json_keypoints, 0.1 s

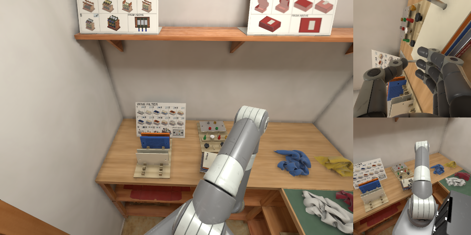R 286 -393 1003, 76 -52 -39, -42 7 -90, 18, tips 0 -22 176, 30 20 178, 0 20 178, -30 19 178. Base. Head -35 41. Camera 9 109 1853, 62 -43 -66, -57 -82 0
{"arm": {"points": [195.8, -330.5, 1049.9, 294.5, -394.8, 1019.8, 278.5, -392.1, 985.5], "thumb": [0.0, -21.6, 175.9], "index": [30.3, 19.7, 178.1], "middle": [0.0, 19.6, 177.9], "ring": [-30.3, 19.4, 178.3]}, "base": [0.0, 0.0, 0.000], "head": [-0.604, 0.720]}

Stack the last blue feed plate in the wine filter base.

{"arm": {"points": [226.0, -336.7, 1088.8, 334.9, -376.2, 1052.2, 315.3, -382.1, 1020.0], "thumb": [0.0, -21.4, 175.8], "middle": [0.0, 19.7, 177.9], "ring": [-30.3, 19.5, 178.3]}}
